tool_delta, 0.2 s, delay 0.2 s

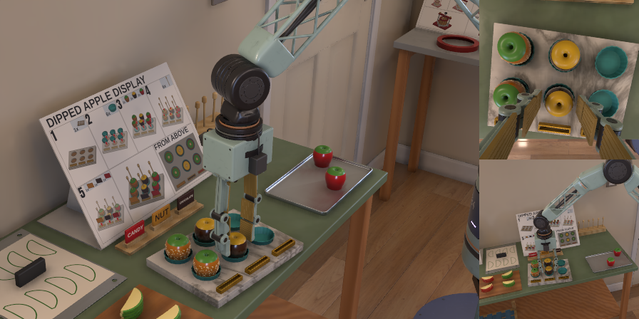R 18 852 1278, 0 100 0, 66 0 75, 63. Base. Camera 918, 1 47 88, 100 -3 0

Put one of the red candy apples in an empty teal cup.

R501505461500500500500 B500500500
